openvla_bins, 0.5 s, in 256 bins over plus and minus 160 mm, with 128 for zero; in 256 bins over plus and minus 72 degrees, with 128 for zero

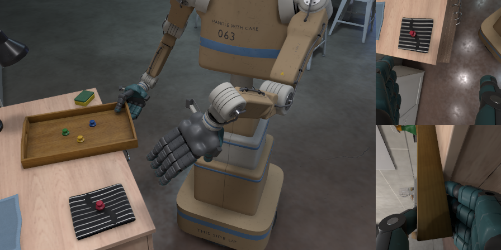R -331 -65 1779, -49 65 -58, 8 69 71, 14, tips 0 -21 180, 43 19 184, 14 19 184, -14 19 184, -43 19 184. L -9 109 1096, -41 64 65, 79 -11 60, 156, tips 0 97 180, 43 -93 183, 14 -93 183, -14 -93 183, -43 -93 183. Camera 1035, 0 -80 -61

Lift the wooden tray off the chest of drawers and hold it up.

128 128 128 128 128 128 13 128 132 128 128 128 128 128 128 128 128 128 128 128 128 128 128 128 128 128 128 128 255 128 128 128 128 128 128 128 128 128 128 128 128 128 128 128
